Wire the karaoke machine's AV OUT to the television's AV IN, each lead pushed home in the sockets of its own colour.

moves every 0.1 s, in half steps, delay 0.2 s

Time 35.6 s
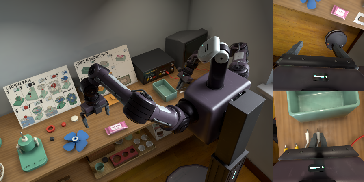C543 R556813589455586476453500588010e644719566 L437729444500600500578500563110e493655392

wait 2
R501482498
R502462501500502500500
R507448508500508497500
R517448521499516494500
R535466549501538488500
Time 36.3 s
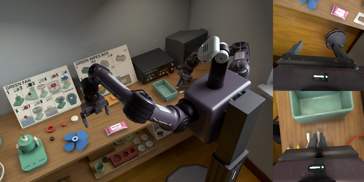C543 R557806589455587477456500590010e646717566 L437729444500600500578500563110e493655392

R554488574501558483500
R564500584502568484500
R569506588505572486500e521492489
R572504587506574492500
R573500586508574496500
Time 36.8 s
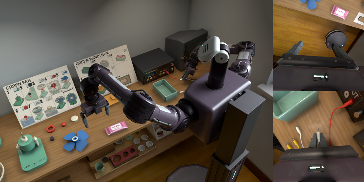C543 R569802606460592498500502600010e652715563 L437729444500600500578500563110e493655392

R574496581509572502500
R572492577510572507500
R561494574510566513500
R546500568511554516500
R523508553507534510500
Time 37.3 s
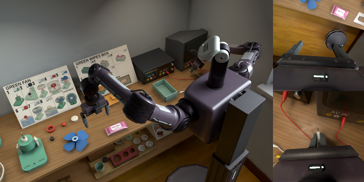C543 R590802632469589532568497573010e660715558 L437729444500600500578500563110e492655392

R502510534504516505500
R494508518502506504500
R495504506502502501500
R497500500
hold
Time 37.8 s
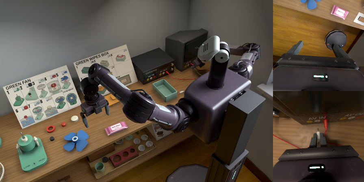C543 R592805641470586541580500560010e658717559 L437729444500600500578500563110e492655392

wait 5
R500498497
hold
hold
hold
hold
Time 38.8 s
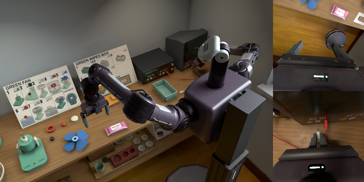C543 R591805641470586540580499560010e658717559 L437729444500600500578500563110e492655392

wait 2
R498498503
R493498510
R488498516
R488498519
R488498516
R488496516
R489496514502500501500
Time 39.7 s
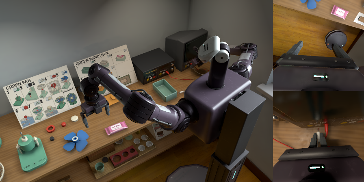C543 R589805645470587540580499560010e653718562 L437729444500600500578500563110e492655392

R489496514e480498510
R487496517503500502500e479498511
R484494521
R485494519
R484494521
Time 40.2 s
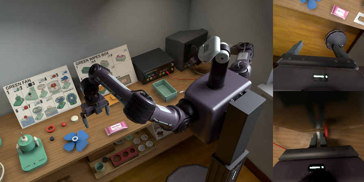C543 R587805648470587540580500560010e649718564 L437729443500600500578500563110e492655392

hold
hold
hold
R496496505
R504498495503500502500
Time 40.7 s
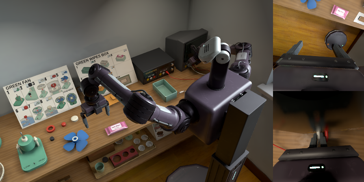C543 R586805649471587539580500560010e648718565 L437729443500600500578500563110e492655392

R503498492502500501500
hold
hold
hold
R501496496500500500500
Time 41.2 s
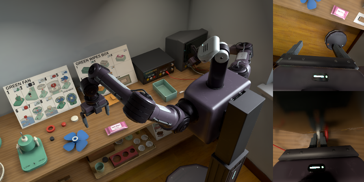C543 R586805649470586541580499560010e650718564 L437729444500600500578500563110e493655392

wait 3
R502496497500500500510
R502496497500500500509
hold
hold
R502496497
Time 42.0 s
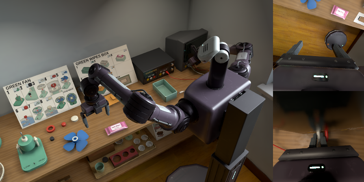C543 R586804648470586541580499560020e650718564 L437729444500600500578500563110e493655392

R506488489
R512472481500500500506
R514458465498494499500
R510452450496484495500
R490466427494464491500
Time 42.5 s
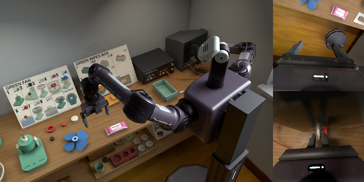C543 R588801646470586540580499560019e653717562 L437729444500600500578500563110e492655392

R468490403490442487500
R454506392490430487500
R448508390490426490500
R446506389491424496500
R448500387492424501500
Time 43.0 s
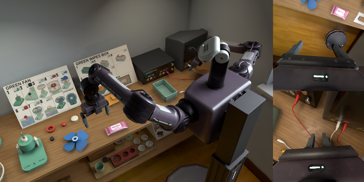C543 R580796620464592516538499593025e658714559 L437729444500600500578500563110e492655392

R450494387495426506500e491494506
R452490388496428512500e491492506
R458494397496434515500
R468504410498444516500
R479514439500464513500
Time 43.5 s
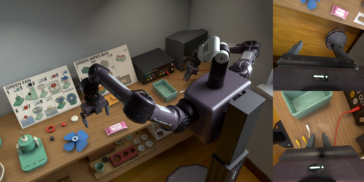C543 R567795590458589485470502596025e657713561 L437729444500600500578500563110e493655392

R490522467500482507500
R497520488500492503500
R501512496
R501504498
hold
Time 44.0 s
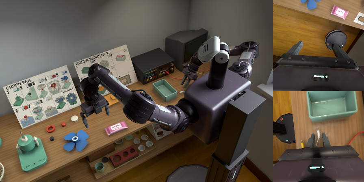C543 R564800581456587477453500588025e656715561 L437729444500600500578500563110e492655392

hold
hold
hold
R502500501
hold
R500498500
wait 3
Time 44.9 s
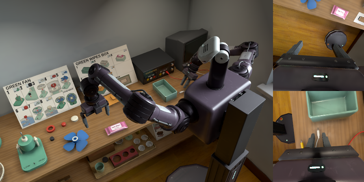C543 R564800582456587477453500588025e656715561 L437729444500600500578500563110e492655392

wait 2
R498510496499500502500
R495522494
R492534491
R490540490499500502500
R492538491
R499532494
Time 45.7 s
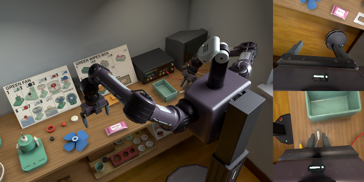C543 R562806580455586476453500588025e653717562 L437729444500600500578500563110e492655392

R501524496
R501514498
R500506500
hold
R501500498
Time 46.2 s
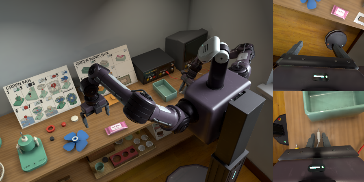C543 R561813580455586476453500588025e652719563 L437729444500600500578500563110e493655392

R501500498500500500475
hold
hold
hold
hold
hold
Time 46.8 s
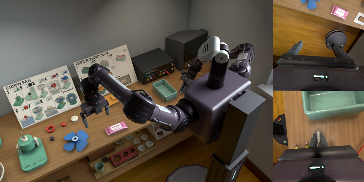C543 R561813580455586476453500588011e651719563 L437729444500600500578500563110e492655392

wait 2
R502482497
R503464500
R502452511501508496500
R499452522502520491500
R493470545501542486500e488488509
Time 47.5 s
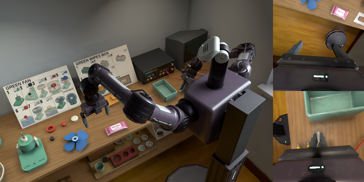C543 R561807581455587477455501590010e653717562 L437729444500600500578500563110e493655392

R490490566500562480500e473494515
R484500571502572481500e464500518
R478502569505574486500
R474502561506576492500
R470500555508576496500
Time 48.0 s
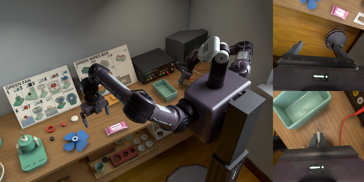C543 R557803597463593502510502599010e647716565 L437729444500600500578500563110e492655392

R463496552509576502500
R456494544511574508500e451512515
R450494540512570514500e446510514
R449496537512562517500
R457502530509544514500
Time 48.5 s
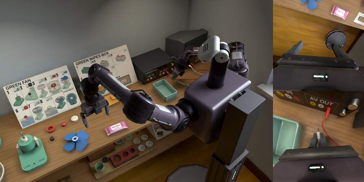C543 R546803611472590532572498569010e635719569 L437729444500600500578500563110e492655392

R470508523506524509500
R486508515504510505500
R495504506502504501500
hold
hold
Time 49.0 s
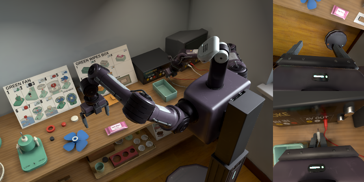C543 R539805617474586543586501551010e627722570 L437729444500600500578500563110e493655392

hold
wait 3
R498498506
R495498514502500501500
R491498518
R490498520
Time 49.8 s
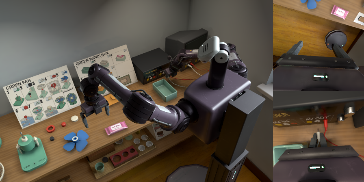C543 R538805618474586543586501551010e626723570 L437729444500600500578500563110e493655392

R488496519
R489496517502500501500
R491496516
R492496517502500501500
R490496520503500502500
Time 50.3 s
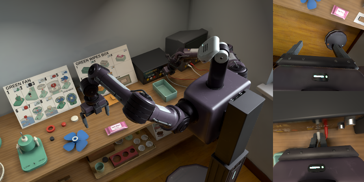C543 R535805623474586544586500551010e622723570 L437729444500600500578500563110e493655392

R489496522
R487494523
R489494524
R491494518
hold
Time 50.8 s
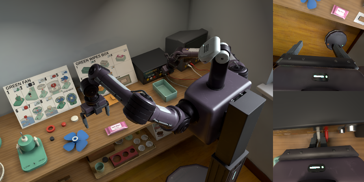C543 R534805625474586543586500551010e619723570 L437729443500600500578500563110e492655392

hold
R498496506e504494501
R504498498502500504500
R505498494500500503500
hold
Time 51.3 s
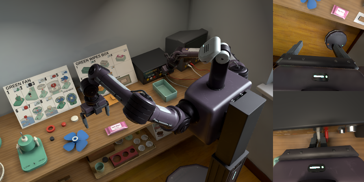C543 R534805625474586544586500551010e620723571 L437729444500600500578500563110e492655392

hold
hold
R502496497
R502496497500500500500
hold
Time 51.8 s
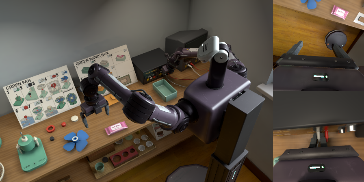C543 R534805625473586544586501551010e621723571 L437729444500600500578500563110e493655392

hold
R502496497500500500510
R502496497500500500508
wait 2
R504498498
R508488493
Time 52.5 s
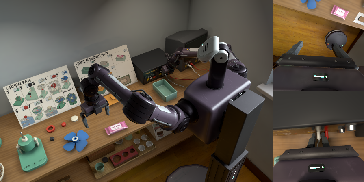C543 R534804625473586544586501551019e621723571 L437729443500600500578500563110e493655392

R511474486500498500507
R519460472500492497500
R530456460496482495500
R544468453494462491500
R556490447493442487500
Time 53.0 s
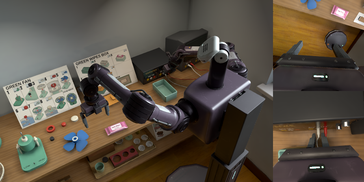C543 R538797619472587541583500556018e628719570 L437729444500600500578500563110e493655392

R562506442490432487500
R562508442490428490500e558486484
R562506439492428494500e553482483
R563504437492428497500e550488480
R563500434493430500500
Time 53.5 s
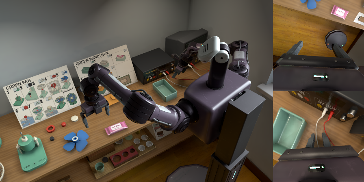C543 R554797604464592515535499594025e646715566 L437729444500600500578500563110e492655392

R564496433492430504500
R565492431494430508500
R564490433496432512500
R557496438497438513500
R551506446499446514500
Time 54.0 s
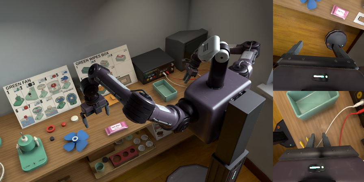C543 R571796586459590484470503595025e660713558 L437729444500600500578500563110e492655392

R535516464499464512500
R517522481498480506500
R506518492
R501510498
R501504498500500500500
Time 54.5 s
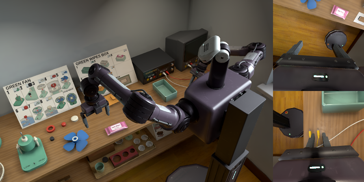C543 R578800578459586471443500582025e664714556 L437729444500600500578500563110e492655392

hold
hold
hold
hold
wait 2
R498510496
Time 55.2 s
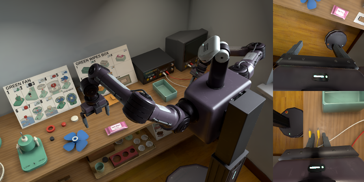C543 R579800578459586471443501582025e664714556 L437729444500600500578500563110e492655392

R495522494502500501500
R492532491
R488538489
R492538491
R498532496
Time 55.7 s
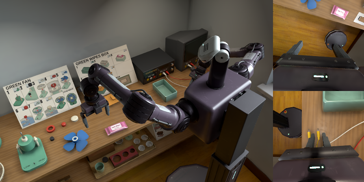C543 R577807576459586471443500582025e662715557 L437729444500600500578500563110e492655392

R501524498
R502516497
R500506497
hold
R500498500499500502474
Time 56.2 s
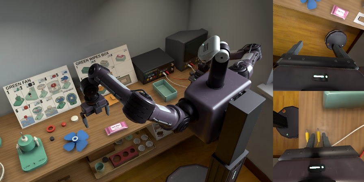C543 R576813576459586471443500582026e660717558 L437729444500600500578500563110e492655392

R501498498
hold
hold
hold
hold
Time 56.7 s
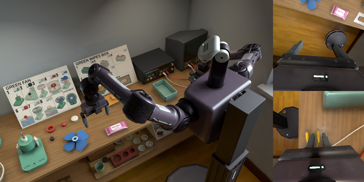C543 R576813576458586471443500582023e660717558 L437729444500600500578500563110e492655392

hold
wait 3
R501482498
R503462500501502498500
R507442508502510497500
R515436519502522491500
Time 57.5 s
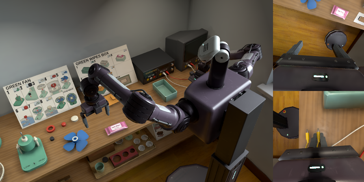C543 R576811576458586471443500582010e662716557 L437729444500600500578500563110e492655392

R526450545503542487500
R535470569505562484500
R537486583507572485500
R531496591508576489500
R526502595509576494500
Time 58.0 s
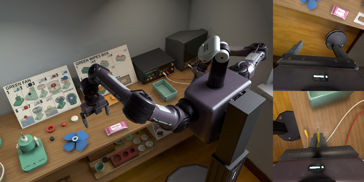C543 R582798588460591490478501598010e668713552 L437729444500600500578500563110e492655392

R520502599508576499500
R518504599508574506500
R514506601509574512500
R506508600509570514500e474504521 Le498502503
R500512593509560514500
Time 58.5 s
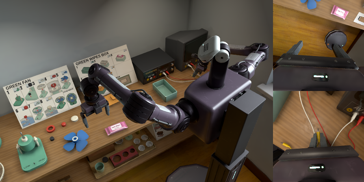C543 R588799615466591523548496588010e666714554 L437729444500600500578500563110e492655392

R493516575506542512500
R487522550502524507500
R488514529502510504500
R493504510
R498500499
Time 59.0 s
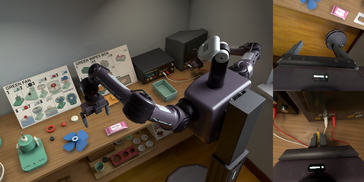C543 R587804636471587540580499560010e658716560 L437729444500600500578500563110e492655392

hold
R501500498
hold
hold
hold
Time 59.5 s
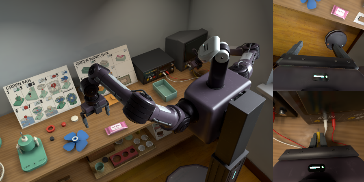C543 R586805637470586541580499560010e658716560 L437729444500600500578500563110e492655392

hold
hold
hold
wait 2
R496498505
R492498511
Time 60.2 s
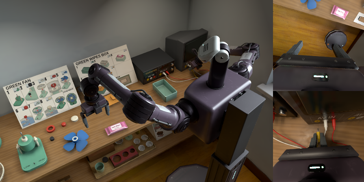C543 R586805637470586541580499560010e658716560 L437729444500600500578500563110e492655392

R486498515501502498500
R485496516
R485496516
R488496516502500501500
R489496514
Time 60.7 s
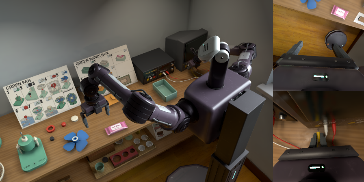C543 R583805641471586541580498560010e653717562 L437729444500600500578500563110e492655392

R489496514502500501500
R487496517503500502500
R484494521
R484494521
R486494522505502504500
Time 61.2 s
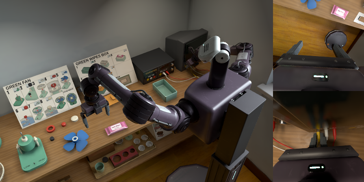C543 R581804644471586541580498560010e649718564 L437729443500600500578500563110e492655392

R489494517e493496502
Re492494504
hold
hold
R496496505505500504500
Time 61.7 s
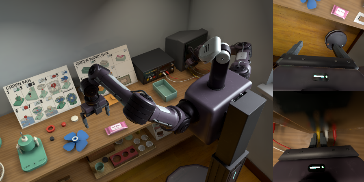C543 R580805644471587541580499560010e647718565 L437729443500600500578500563110e492655392

R504498495503500502500
R505498494502500501500
hold
hold
hold
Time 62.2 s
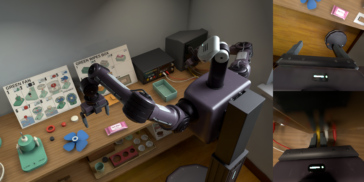C543 R580805644471586542580498560010e649717564 L437729444500600500578500563110e492655392

R501498496500500500510
R502498494500500500508
hold
R504498495
hold
hold
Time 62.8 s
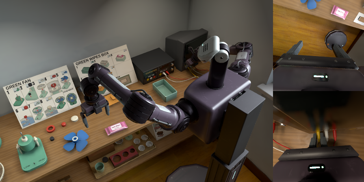C543 R580805644471586542580499560019e650717564 L437729444500600500578500563110e492655392

R501496496
R506482489
R512466481498498499507
R518454461498488496500
R518452436498476493500
